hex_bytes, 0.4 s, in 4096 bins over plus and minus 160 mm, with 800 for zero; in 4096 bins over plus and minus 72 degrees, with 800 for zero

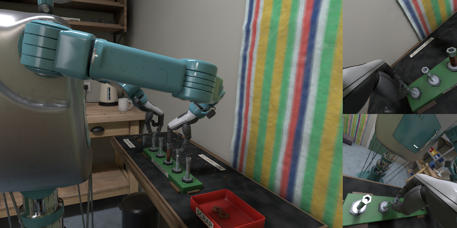R 35 305 848, 1 100 0, -99 1 15, 4, tips 15 32 125, 16 58 125, 7 43 72. L -61 307 1051, -1 100 0, -86 0 -51, 5, tips 15 -32 124, 15 -60 126, 6 -44 74. Base. Camera 422, 1 21 98, 100 -4 0

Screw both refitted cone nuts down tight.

7F77F580680280CC9AFFF7FF8127F98007F17FC8018027E180C80A803805801C9AFFF8057A97EE80A85A7E78017FE7C7800800800
